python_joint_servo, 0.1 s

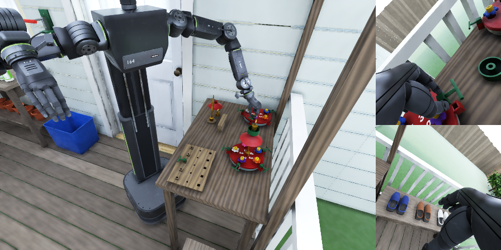R joints 142 98 -115 125 88 -81 19, 402 -379 506, 0 0 -100, 99 17 0, 81, tips 13 -10 103, 18 89 104, 3 90 105, -11 90 102, -24 88 86. L joints 41 76 -97 80 -20 -11 123, 407 522 84, 4 -2 -100, -97 -23 -4, 3, tips 12 -28 105, 13 -50 105, 6 -37 52, -9 -36 47, -18 -35 43. Torso joints 933. Base. Camera 930 -370 774, -62 47 -62, 61 79 0
right.servo_j([2.486, 1.712, -2.011, 2.182, 1.537, -1.412, 0.335])
right.gripper.move(0.081)
right.move_thumb(0.013, -0.010, 0.103)
right.move_index(0.018, 0.089, 0.104)
right.move_middle(0.003, 0.090, 0.105)
right.move_ring(-0.011, 0.090, 0.102)
right.move_little(-0.024, 0.088, 0.086)
left.servo_j([0.723, 1.335, -1.687, 1.388, -0.351, -0.186, 2.145])
left.gripper.move(0.003)
left.move_thumb(0.012, -0.028, 0.105)
left.move_index(0.013, -0.050, 0.105)
left.move_middle(0.006, -0.037, 0.052)
left.move_ring(-0.009, -0.036, 0.047)
left.move_little(-0.018, -0.035, 0.043)
torso.move(0.933)
base.move(0.000, 0.000, 0.000)

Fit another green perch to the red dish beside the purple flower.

left.servo_j([0.726, 1.332, -1.691, 1.391, -0.346, -0.191, 2.140])
left.gripper.move(0.000)
left.move_thumb(0.013, -0.038, 0.102)
left.move_index(0.014, -0.042, 0.102)
left.move_ring(-0.009, -0.036, 0.046)
